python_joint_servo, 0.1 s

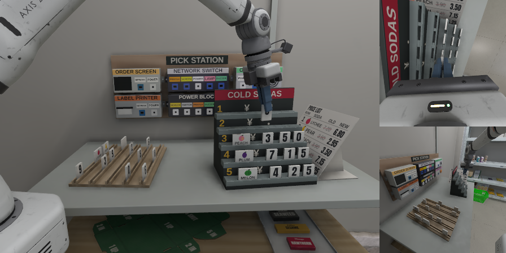R joints 48 38 77 -5 51 18, 509 -514 214, 12 -22 -97, -89 -46 0, 4. Torso joints 494. Camera -226 -404 337, 96 15 -24, 15 -99 -1
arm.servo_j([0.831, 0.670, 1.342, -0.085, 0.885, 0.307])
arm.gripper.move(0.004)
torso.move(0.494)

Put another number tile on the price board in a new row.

arm.servo_j([0.849, 0.831, 1.069, -0.101, 0.995, 0.394])
arm.gripper.move(0.000)
